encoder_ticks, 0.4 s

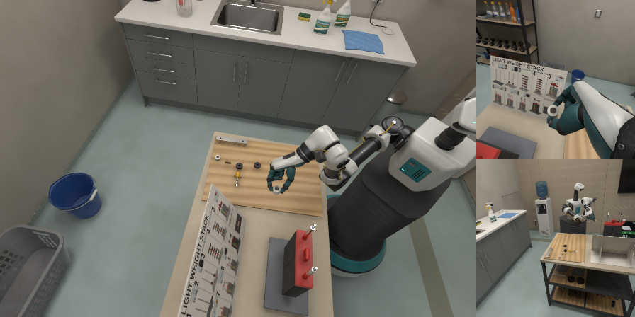R joints 79 1 87 -11 -110 53, 674 -262 318, 40 33 -85, 63 -78 -1, 10, tips 15 30 124, 16 65 125, 6 45 63, -10 42 56, -22 42 51. Torso joints 201. Base. Camera 1082 -50 1048, -42 -43 -80, -78 63 7
2949,2064,3034,1921,802,2646,10,15,30,124,16,65,125,6,45,63,-10,42,56,-22,42,51,201,0,0,2048

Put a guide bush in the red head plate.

3028,1955,2969,1919,802,2609,0,16,41,121,17,54,122,6,45,63,-11,42,56,-22,42,51,201,0,0,2048
